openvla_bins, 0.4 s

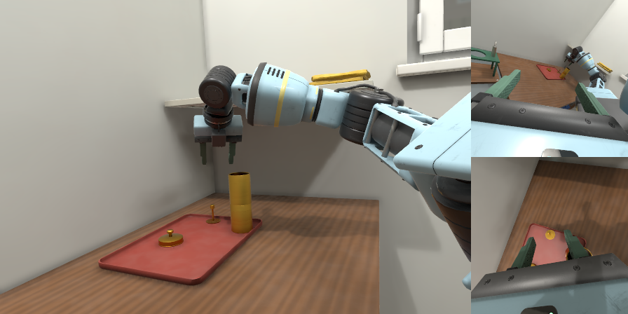R -46 4 804, -5 74 67, 100 -2 9, 58. L 30 -19 -16, -42 0 91, 83 -40 39, 110. Base. Camera 270, -6 -99 -11

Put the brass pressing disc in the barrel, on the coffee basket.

111 158 145 109 184 134 133 128 128 128 128 128 128 255 128 128 128
